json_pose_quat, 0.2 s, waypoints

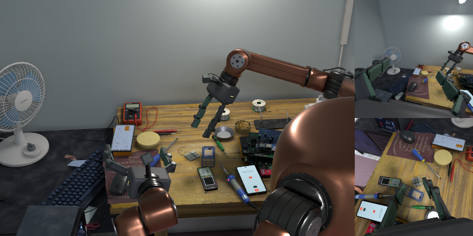R 666 -197 122, 18 50 -85, 97 -24 7, 55. L 532 237 347, 85 -53 -7, -53 -81 -27, 138. Camera -336 994 1230, 56 -60 -57, -74 -67 -2
{"right": {"position": [0.666, -0.197, 0.122], "rotation": [0.142, -0.752, -0.599, -0.236], "gripper": 0.055}, "left": {"position": [0.532, 0.237, 0.347], "rotation": [0.097, 0.669, -0.295, 0.675], "gripper": 0.138}}

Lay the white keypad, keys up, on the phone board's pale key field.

{"right": {"position": [0.684, -0.166, 0.088], "rotation": [0.133, -0.757, -0.617, -0.170]}, "left": {"position": [0.531, 0.236, 0.347], "rotation": [0.098, 0.669, -0.296, 0.675]}}
